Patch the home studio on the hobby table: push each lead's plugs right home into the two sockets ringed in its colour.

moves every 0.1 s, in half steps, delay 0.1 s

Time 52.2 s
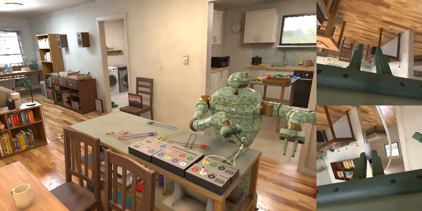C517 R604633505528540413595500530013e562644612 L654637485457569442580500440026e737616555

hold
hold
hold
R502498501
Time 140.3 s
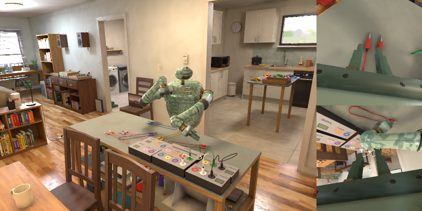C517 R518617666522571433595500531027e463630730 L569675615577558472465500406027e587622667

hold
L514506497
L526514493
L533522490
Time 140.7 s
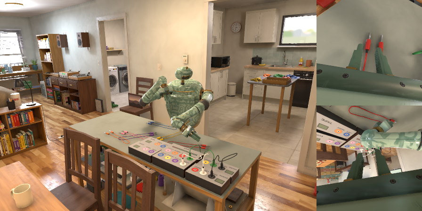C517 R518617666522571433595500531027e463630730 L571676615577558471465500406027e588622666

L533526490500502500500
L529532492
L523534494
L512526496
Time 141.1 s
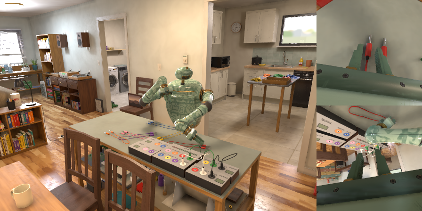C517 R518617666522571433595500531027e463630730 L578683613576558471464500407027e593626665

L504516500
L499506502
hold
L500502500500500500500
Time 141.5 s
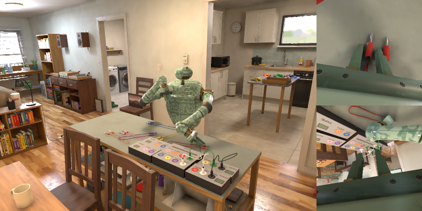C517 R518616666522571433595500531027e463630730 L579686612576557471464500407027e594629665

hold
L502502501
hold
R500498500 L503500499500498500500
L503500499500498500473
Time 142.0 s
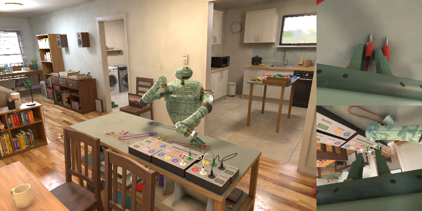C517 R518617666522571433595500531027e463630730 L579686612577557471465500406027e594629665

hold
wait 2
L503500499
hold
L502498501501500503500
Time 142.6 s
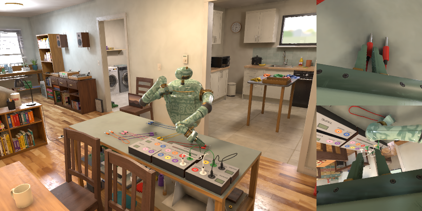C517 R518616666522571433595500531027e463630730 L579686612577557471465500406012e593629665

L499482502499502509500
L492462502495504516500
L477442506494506524500
L464430512492508531500
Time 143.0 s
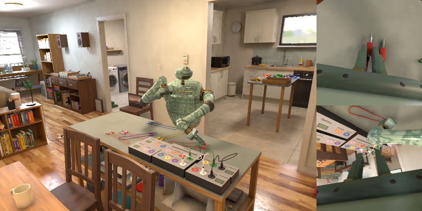C517 R518616666522571433595500531027e463630730 L578680612571563468463494407012e597625664

L452424515491510537500
L444424516491510537500
L439424520492510535500
L434424521490510534500
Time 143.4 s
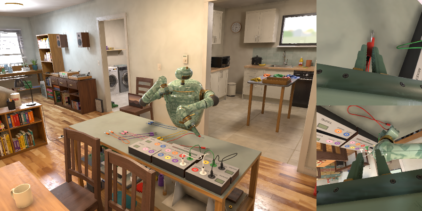C517 R518616666522571433595500531027e463630730 L567664615550576458460478411012e606613663

L431426522489510536500
L431428522491510537500
L430426524491510537500
L430424524491510537500
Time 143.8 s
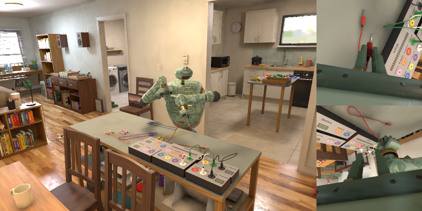C517 R518617666522571433595500531027e463630730 L552648620524583449462460417012e608605664

L429426525489510536500
L430424524489510536500
L431424522492512535500
L433422523491512537500
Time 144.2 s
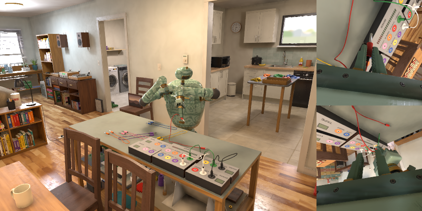C517 R518617666522571433595500531027e463630730 L536631625498582442469445423012e608600666

L435420523489510536500
L438418522489510536500
L442418520489512536500
L445418519488512537500
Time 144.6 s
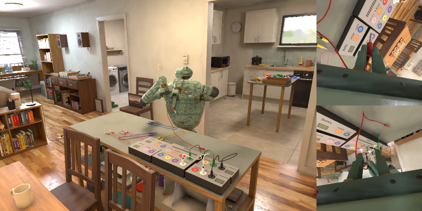C517 R518616666522571433595500531027e463629730 L522614630472573438479432430012e606597667

L450416518489510538500
R501500503500502500540 L456414517491512537500
R504508505502506501540 L464412512489512536500
R507520507504514500540 L472408510489510536500
